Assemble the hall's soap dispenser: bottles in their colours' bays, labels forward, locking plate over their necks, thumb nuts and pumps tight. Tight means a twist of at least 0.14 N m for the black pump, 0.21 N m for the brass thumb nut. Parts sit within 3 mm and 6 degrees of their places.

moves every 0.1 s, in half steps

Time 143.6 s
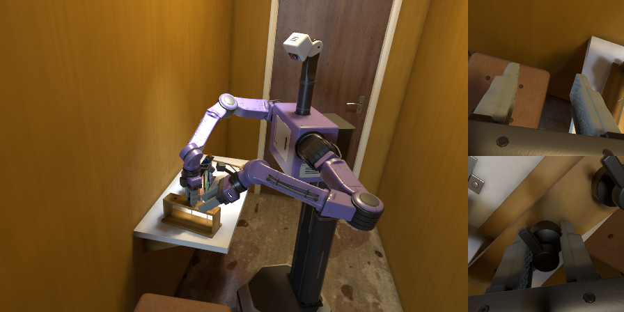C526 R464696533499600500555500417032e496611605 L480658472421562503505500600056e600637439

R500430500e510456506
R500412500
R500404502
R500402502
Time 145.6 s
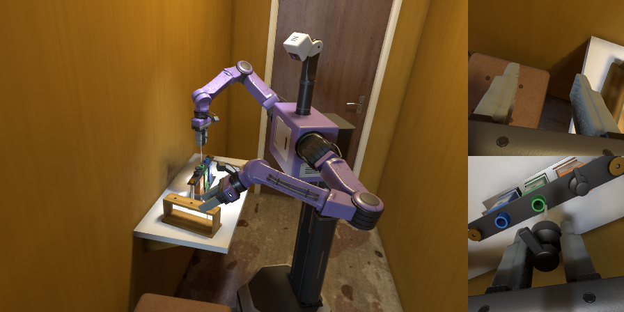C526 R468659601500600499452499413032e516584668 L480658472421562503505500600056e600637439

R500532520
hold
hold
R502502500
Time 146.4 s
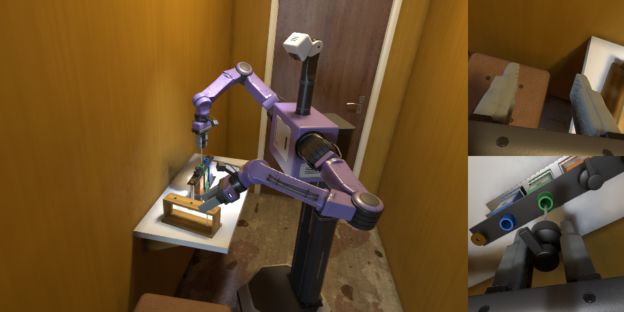C526 R468664604500600500448500415032e516585669 L480658472421562503505500600056e600637439

R500518500e497500497
R500538500
R500558500
R500576502
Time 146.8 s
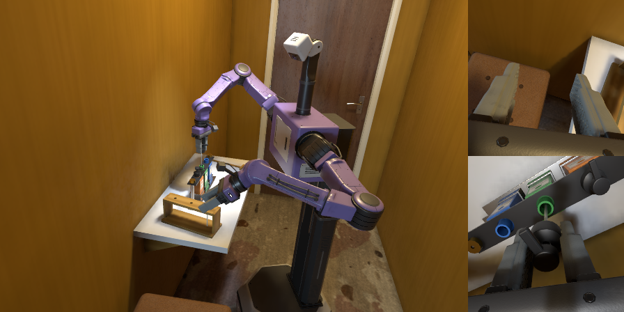C526 R469672604500600500448500415032e514587668 L480658472421562503505500600056e600637439

R500582502
R500578500
R502566500
R502548500
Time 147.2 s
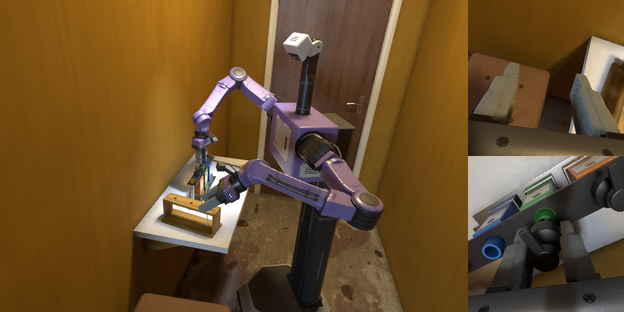C526 R468685604500600500448500415032e509592667 L480658472421562503505500600056e600637439

R502530500
R500514500
hold
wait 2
R500504500
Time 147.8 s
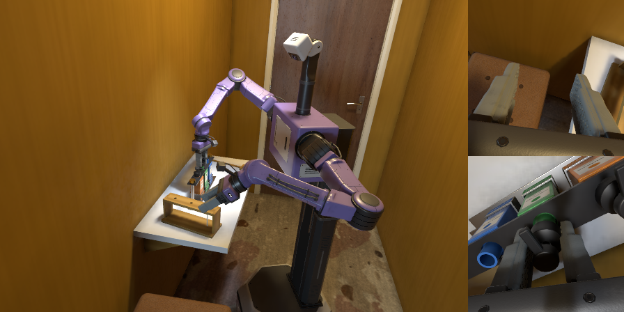C526 R468688604500600500448500415032e508593666 L480658472421562503505500600056e600637439

R500508500
R500512502
R500512502
R500512500
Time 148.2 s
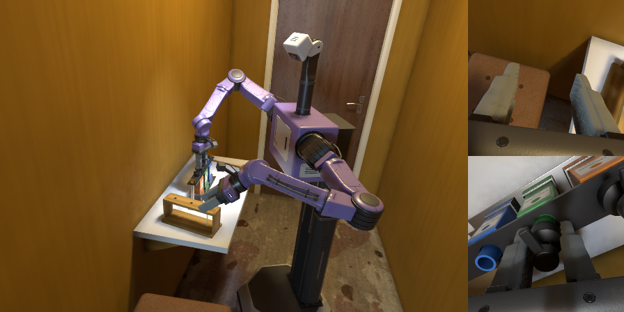C526 R468690604500600500448500415032e507594666 L480658472421562503505500600056e600637439

R502512500
hold
hold
hold
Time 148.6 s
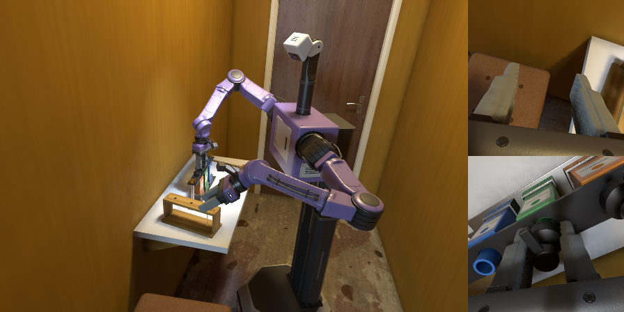C526 R469691604500600500448500415032e507595666 L480658472421562503505500600056e600637439

hold
R500502500498548498500
R500502500498596498500
R500502502498628498500
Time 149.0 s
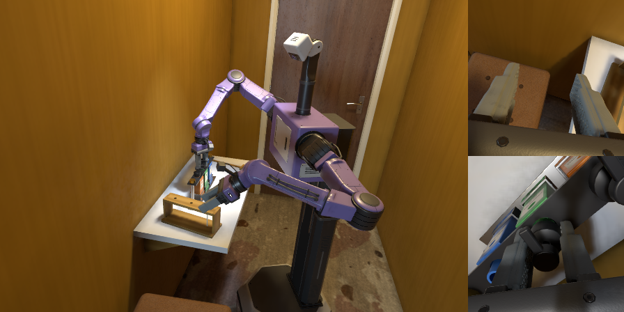C526 R469691604500600500421500439032e507595666 L480658472421562503505500600056e600637439

R500502502500634498500e500498500
R500502500500636500500
R500504500500636500500
R502504500500636500500
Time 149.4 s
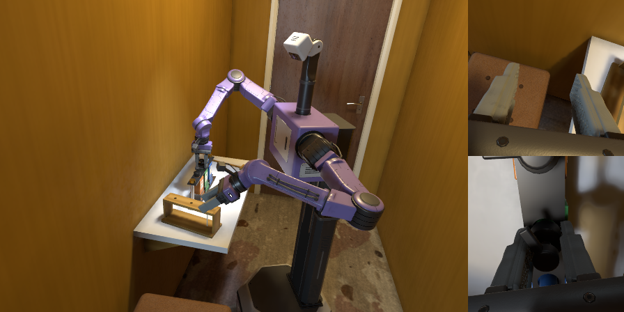C526 R469691604500600500402500520032e507595666 L480658472421562503505500600056e600637439

R500502500500634500500
R500502500500634500500
R500502500500634500500
R500502500500636500500e501496496
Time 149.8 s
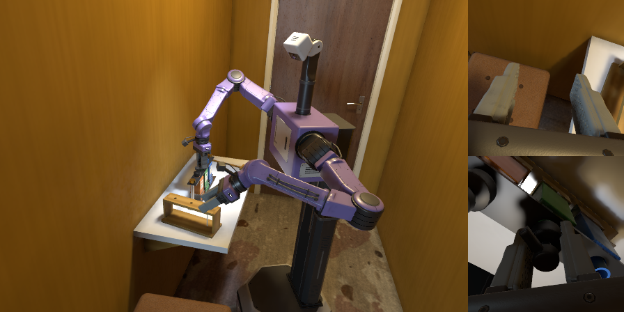C526 R469691604500600500451500587032e507595666 L480658472421562503505500600056e600637439

R500502500500636500500
R500502500500634500500
R500502500500634500500
R500502500500634500500
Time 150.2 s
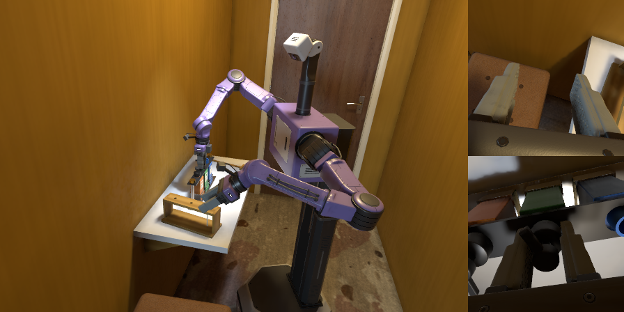C526 R469692604499600500533500594032e507594666 L480658472421562503505500600056e600637439

R500502500500636500500
R500502500500636500500
R500502500500636500500
R498502500502634500500
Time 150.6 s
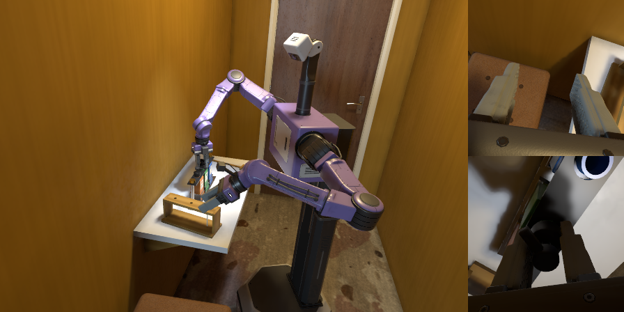C526 R469692604500600500593500536032e507595666 L480658472421562503505500600056e600637439

R498502500500634500500
R498502500500634500500e497498495
R498502500500626500500
R498502500500588500500
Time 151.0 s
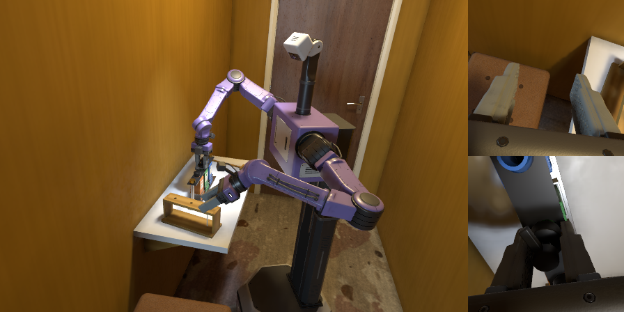C526 R469692604500600501590500457032e506595665 L480658472421562503505500600056e600637439

hold
R498502500500512500500
hold
hold
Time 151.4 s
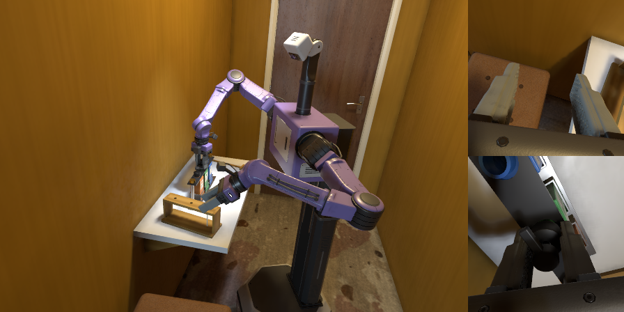C526 R469692604500600500585500447032e506595665 L480658472421562503505500600056e600637439

R500502500500500500540
R500502500500500500540
R500502500500498500531
hold
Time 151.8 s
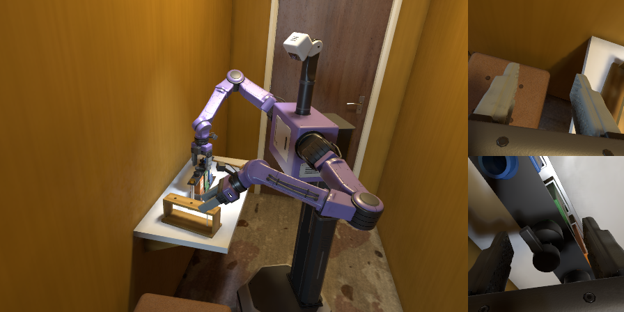C526 R469692604500600501585500448074e506595665 L480658472421562503505500600056e600637439

R500500500500492500500
R500500500500454500500
R500500500500410500500
R500500502498380500500
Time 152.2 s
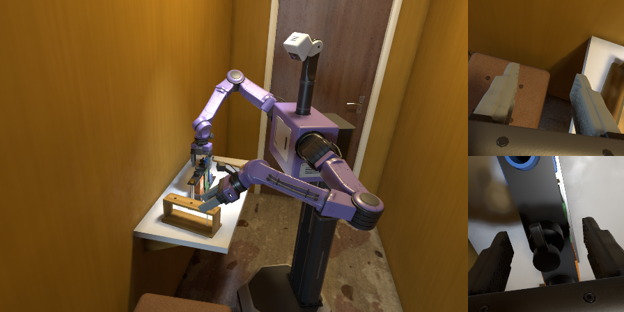C526 R469692604500600501598500481074e506595665 L480658472421562503505500600056e600637439

R500500502498370500500
R500500502500368500500
R500498500500368500500
R500500500500368500500
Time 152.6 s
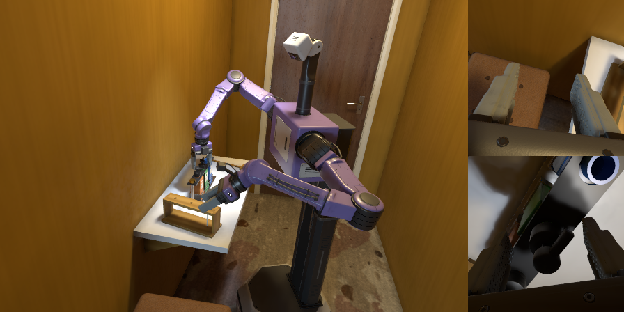C526 R469692604500600500580500560074e506595666 L480658472421562503505500600056e600637439

R500500498500370500500
R500500500500370500500
R500500500500368500500
R500500500500368500500
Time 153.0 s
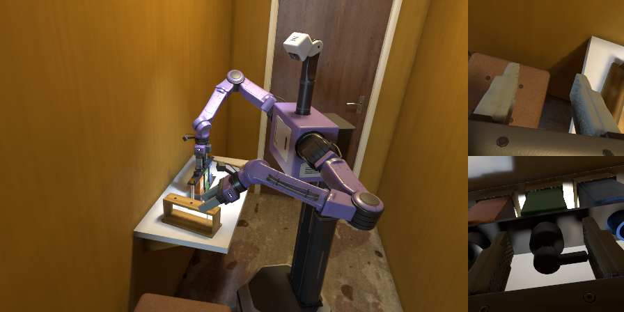C526 R469692604500600500509500600074e506595666 L480658472421562503505500600056e600637439

R500500500498368500500
R500500500498370500500
R500500500498370500500e502494498
R500500500500368500500
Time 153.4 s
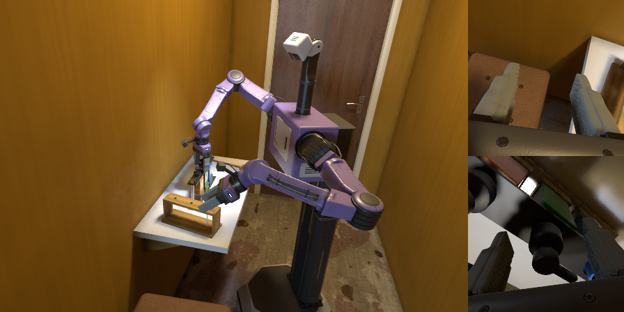C526 R469692604500600500432500574074e507595666 L480658472421562503505500600056e600637439

R500500500500368500500
R500498500500368500500
R500498500500376500500
R500500500500416500500
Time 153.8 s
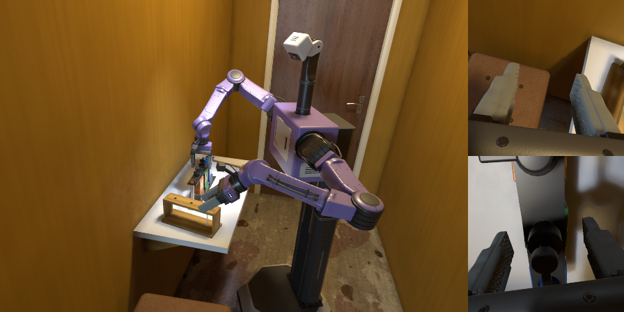C526 R469692604500600500400500502074e507595666 L480658472421562503505500600056e600637439

R500500500500460500460
R500500500500490500460
R500500500500498500460
R502500500500500500466
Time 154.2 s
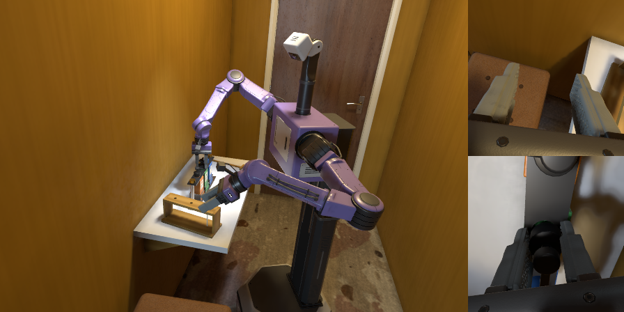C526 R469692604500600500400500492032e506595665 L480658472421562503505500600056e600637439

R502500502500508500500
R500500502500548500500
R500500500500590500500
R500500500500620500500
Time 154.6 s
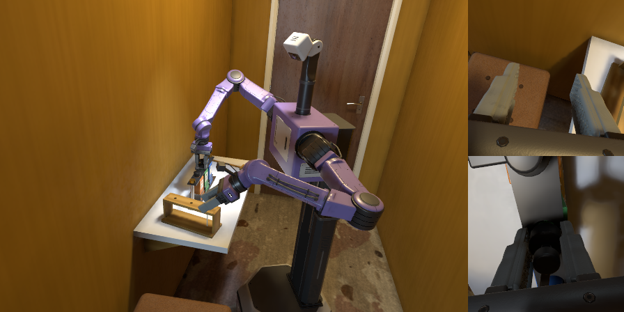C526 R469692604500600500404500528032e507595666 L480658472421562503505500600056e600637439

R500500500500630500500
R500500500500632500500
R500500500500632500500e502496500
R502500500500632500500
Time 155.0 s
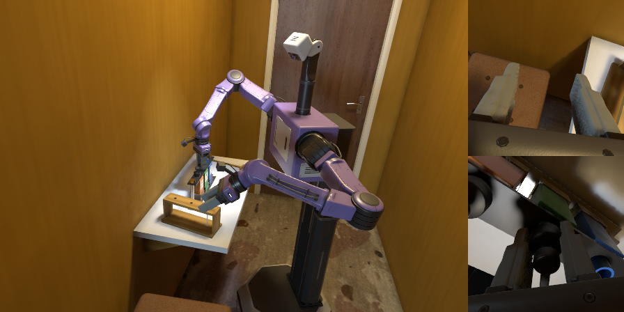C526 R469692604500600501456499590032e506595666 L480658472421562503505500600056e600637439

R502500500500632500500
R500500498500632500500
R500500498498630500500
R500500498498630500500
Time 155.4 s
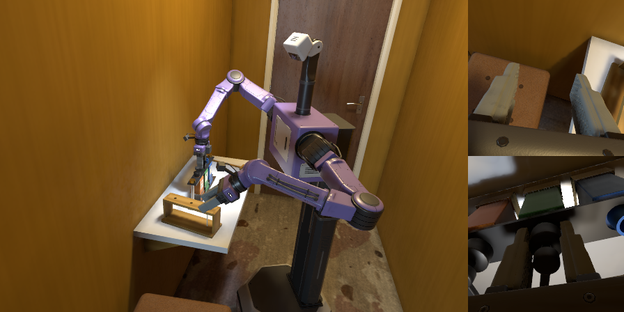C526 R469692604500600501537499593032e506595665 L480658472421562503505500600056e600637439

R500500500498632500500
R500500500500632500500
R500500500500632500500e499498496
R500500498500632500500
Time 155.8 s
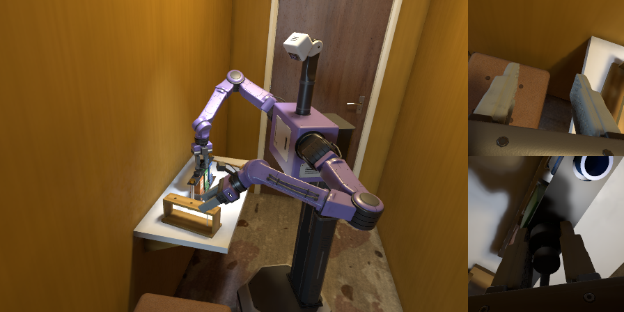C526 R469692604500600500594499534032e506595666 L480658472421562503505500600056e600637439

R500500498500632500500
R500500500500632500500
R500500500500624500500
R500500500500586500500
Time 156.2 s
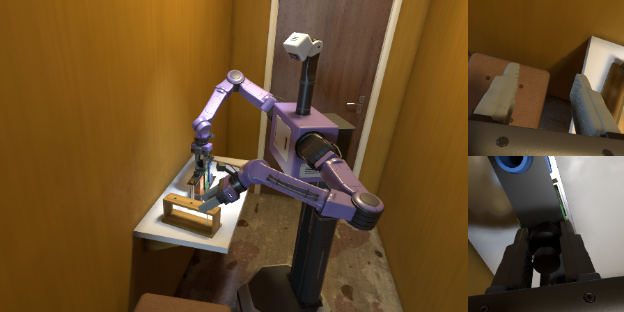C526 R469693604501600500590499456032e506595666 L480658472421562503505500600056e600637439

hold
hold
hold
hold
R500500500500500502540
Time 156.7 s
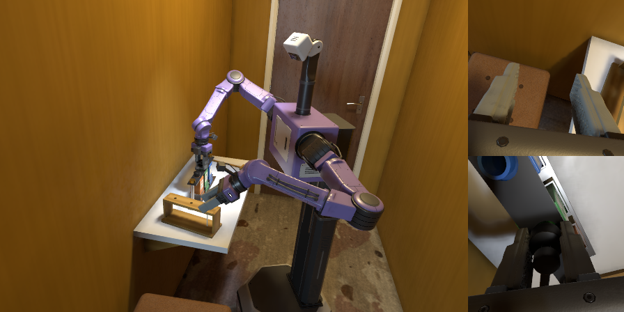C526 R469693604501600500585499448032e506595666 L480658472421562503505500600056e600637439

R500500500500500502540
R500500500500500500534
hold
R500500500500474500500
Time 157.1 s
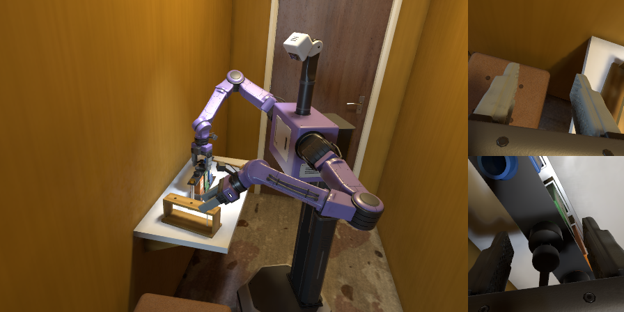C526 R469693604501600500586500448074e506595666 L480658472421562503505500600056e600637439

R500498500498426502500
R500498500498384502500
R500498500498366502500
R500500500500362500500
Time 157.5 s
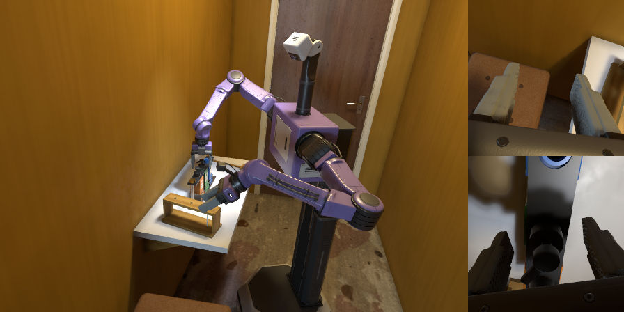C526 R469692604499600499599501516074e507595666 L480658472421562503505500600056e600637439

R500500500500360500500
R502500500500360500500
R502500500500360500500
R502500500500360500500e501492496
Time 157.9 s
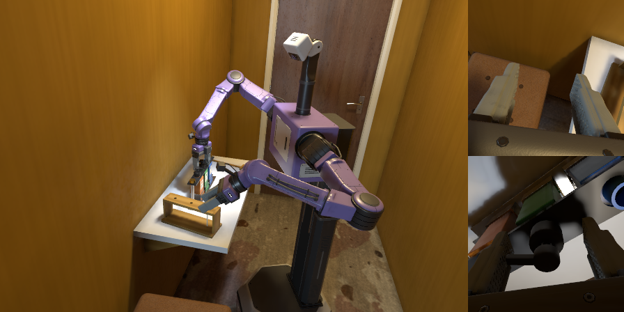C526 R469692604500600500550500587074e507596666 L480658472421562503505500600056e600637439

R500500500498360500500
R500500500498360500500
R500500500498360500500
R500500502500360500500
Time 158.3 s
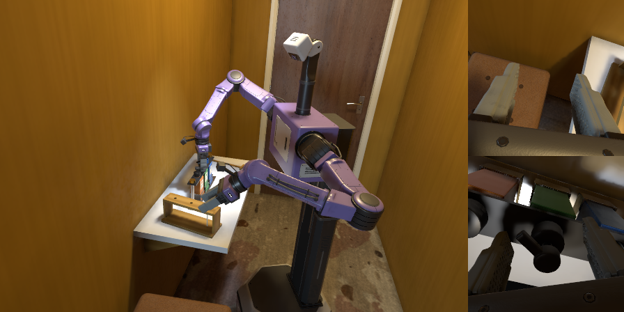C526 R469692604501600499464501593074e507595666 L480658472421562503505500600056e600637439

R500500502500360500500
R500500500500360500500
R500500500498360500500
R500500500498360500500
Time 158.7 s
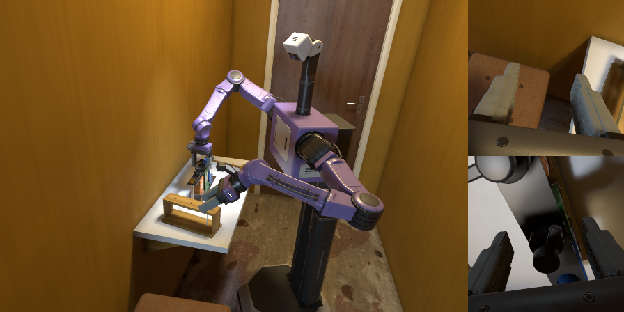C526 R469692604501600500405501530074e506595666 L480658472421562503505500600056e600637439

R500500500500360500500
R500500500500360500500
R500500500500360500500
R500500500500360500500
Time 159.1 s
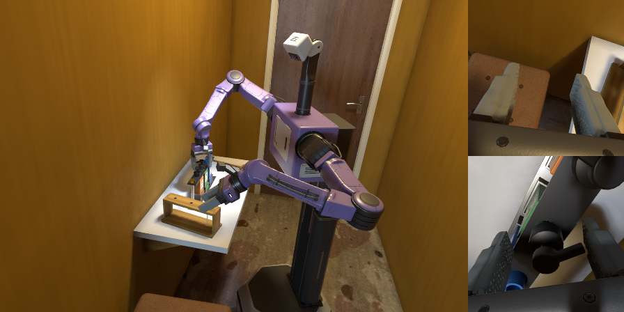C526 R469692604501600501417501445074e506595666 L480658472421562503505500600056e600637439

R500500502500360500500e502494498
R498498502500360500500
R500498500500362500500
R500498500500362500500
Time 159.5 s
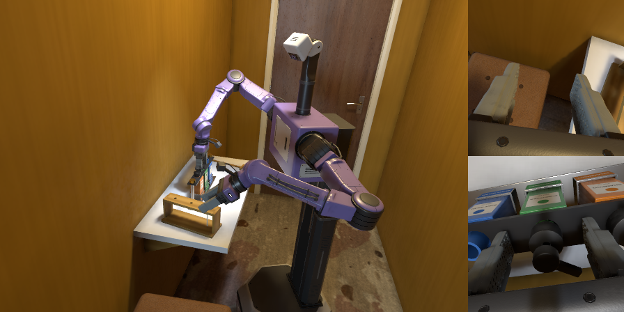C526 R469692604500600501490501400074e506595665 L480658472421562503505500600056e600637439

R500500500500360500500
R500500500500386500500
R500500500500434500500
R500500500500476500460
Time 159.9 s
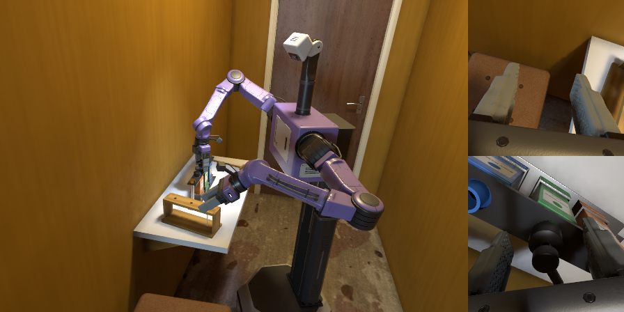C526 R469692604499600501550501413074e507595666 L480658472421562503505500600056e600637439

R500500500500496500460
R500500500500500500460
R500500500500500500462
hold
hold
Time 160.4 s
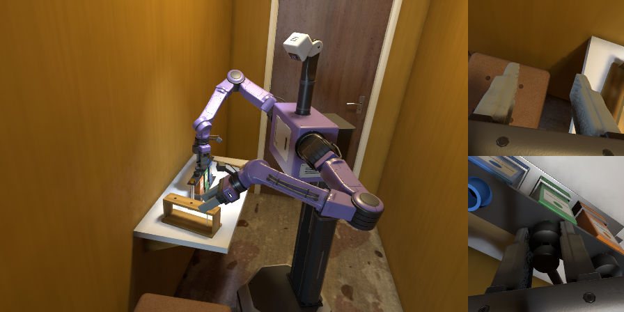C526 R469692604499600501551501414032e507595666 L480658472421562503505500600056e600637439

R500500500500528500500
R500500500500574500500
R500500500500614500500
R500500500500634500500e499496496
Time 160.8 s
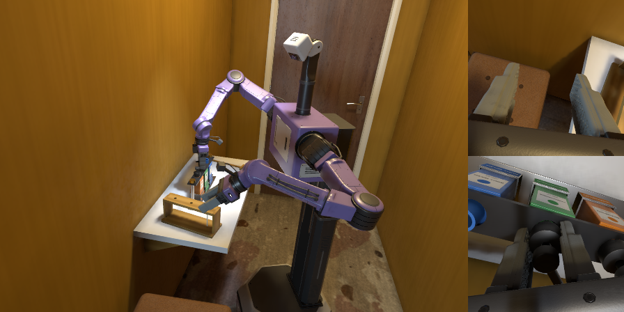C526 R469692604500600501515501401032e506595666 L480658472421562503505500600056e600637439

R500500500500638500500
R500500500500640500500
R500500500500640500500
R500500500500640500500
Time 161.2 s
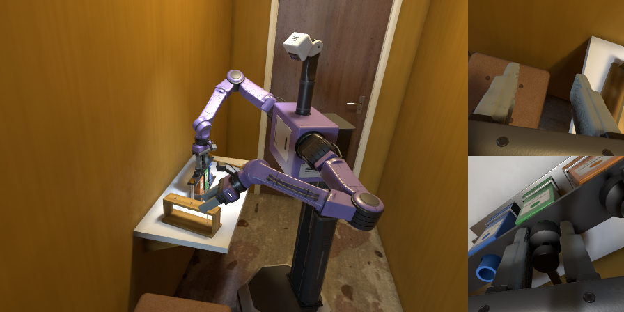C526 R469693604500600501433501426032e506595665 L480658472421562503505500600056e600637439

R500500500500640500500
R500500500500640500500
R500500500500638500500
R500500500500638500500e502498500
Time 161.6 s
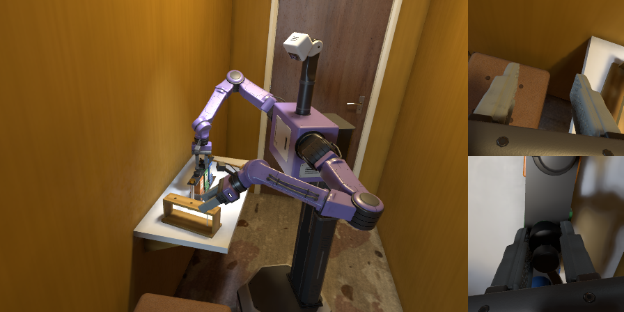C526 R469693604501600501400501505032e506596666 L480658472421562503505500600056e600637439

R500500500500640500500
R500500500500640500500
R500500498500640500500
R500500498500640500500
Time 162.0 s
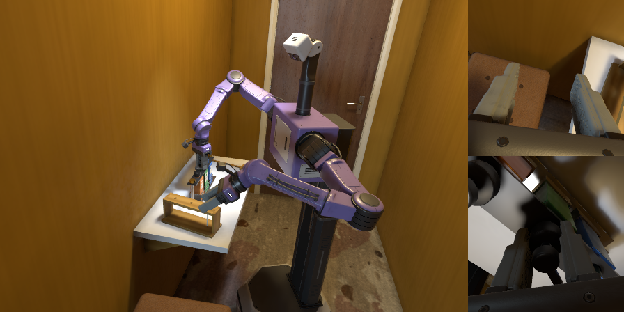C526 R469693604501600500441501581032e506595666 L480658472421562503505500600056e600637439

R500500498500640502500
R502500500500638500500
R500500500500626500500
R500500500500604500500
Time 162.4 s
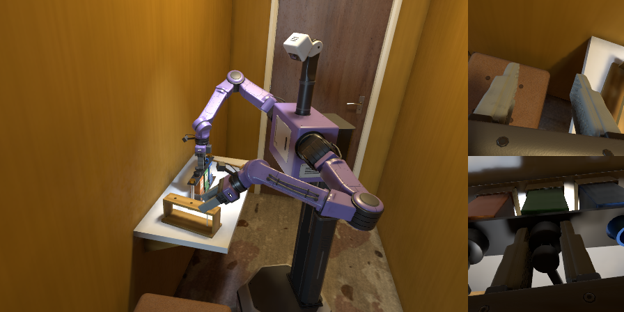C526 R469693604500600499523500597032e507596666 L480658472421562503505500600056e600637439

R500500498500584500500
R500500498500576500500
R500500498500560500500e500494498
R500500498500538500500
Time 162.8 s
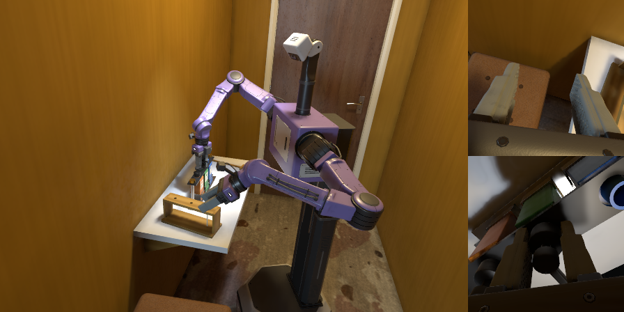C526 R469693604500600500565500576033e506596666 L480658472421562503505500600056e600637439

hold
hold
hold
R500500500498502500524
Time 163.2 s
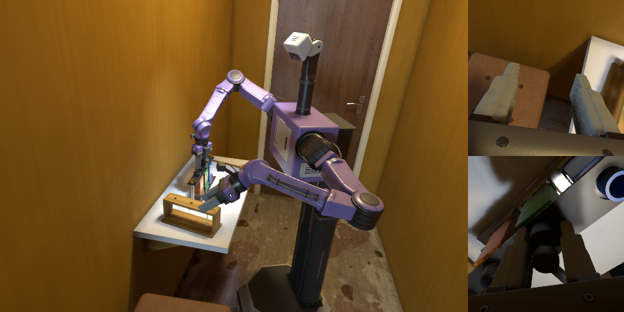C526 R469693604500600500570500572032e506595666 L480658472421562503505500600056e600637439

hold
hold
hold
R500498500
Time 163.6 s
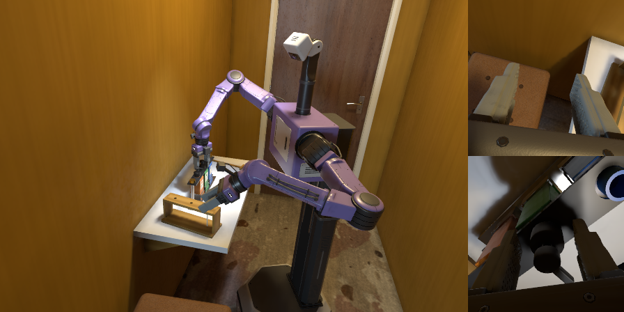C526 R469693604500600499570501571056e507595666 L480658472421562503505500600056e600637439

R500488500
R500476500
R502458498500498500500
R501442496500494500500
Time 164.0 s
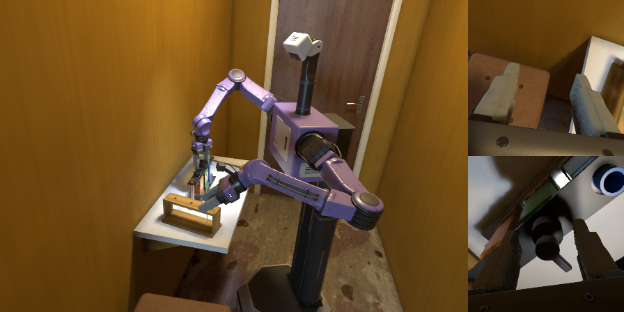C526 R469688604500600499570501572056e508594667 L480658472421562503505500600056e600637439

R503436487500478500500
R503440477500460500500
R506454462500436500500
R506468452500416500500
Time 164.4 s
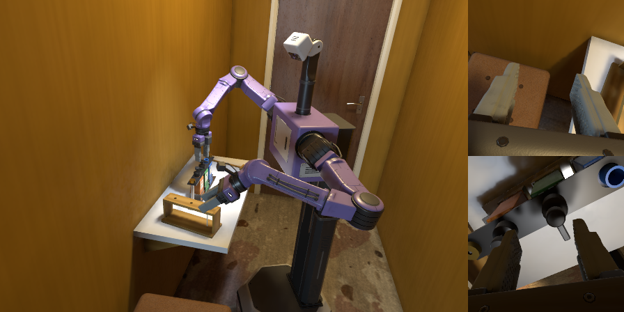C526 R470677599500600499546501589056e510590666 L480658472421562503505500600056e600637439

R508478443500400500500
R511482438500392500500
R510484436500388500500
R510484436500388500500
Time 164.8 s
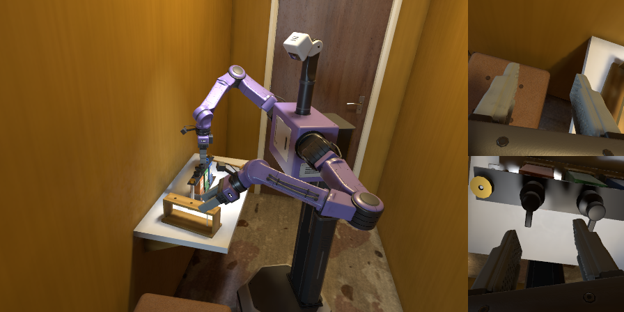C526 R471674587501600500479500598056e506588658 L480658472421562503504500600056e600637439

R510486436500392500500
R509490439498394500500
R509492439498394500500
R509496439498394500500
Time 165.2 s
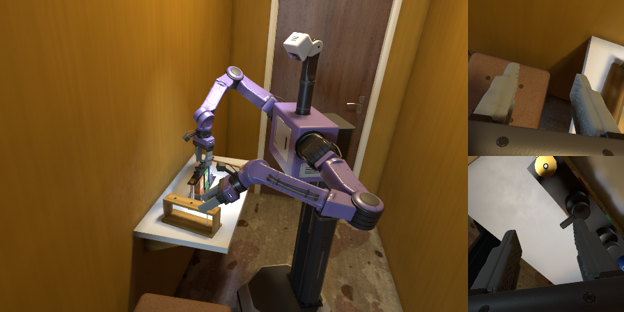C526 R473672576501600500422500563056e503588650 L480658472421562503505500600056e600637439

R509498439500394500500
R509500439500396500500
R509500439500396500500
R510500436498394498500
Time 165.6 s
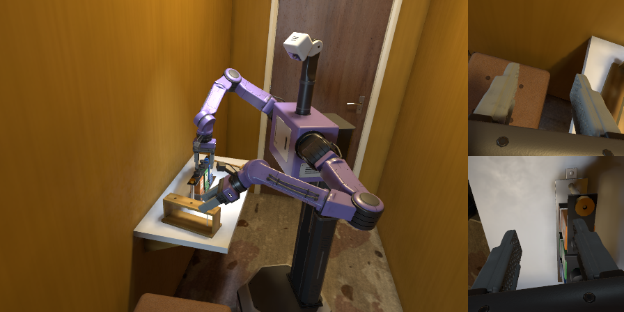C526 R475672564501600501400501501056e500589640 L480658472421562503504500600056e600637439

R511500438498396498500e492506446
R509500441498398500500
R509502439498396500500
R508504437500392500500
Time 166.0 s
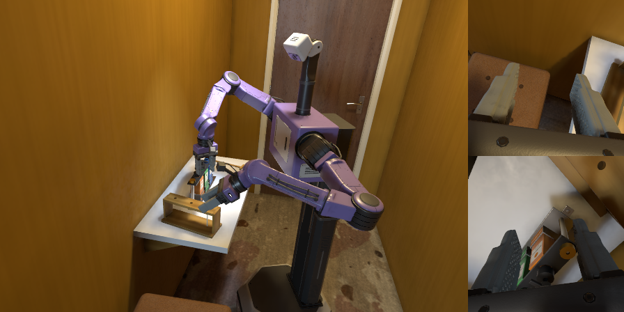C526 R477672553501600501421501439056e499591631 L480658472421562503505500600056e600637439

R508510435500388500500
R510516434500386500500
R508520437498386500500
R509522441498388500500
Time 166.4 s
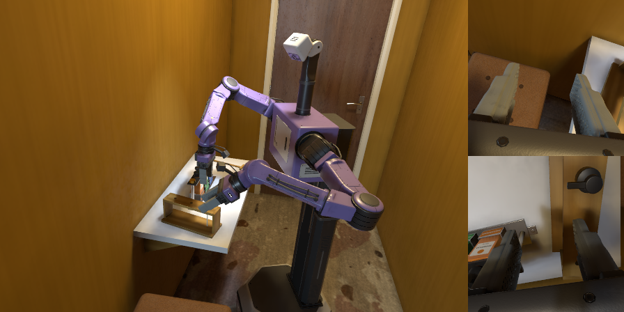C526 R479675541500600501481501402056e498595619 L480658472421562503504500600056e600637439

R509524441498388500500
R509526439500388500500
R509524441500394500500
R509520447500406500500
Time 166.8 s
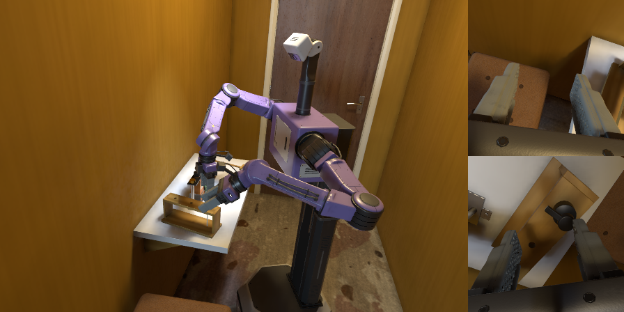C526 R480680530500600501548501412056e498600609 L480658472421562503504500600056e600637439

R505516460498428500500e508512463
R504512474498448500500e507506476
R501506487498472500500e503504487
R501502496
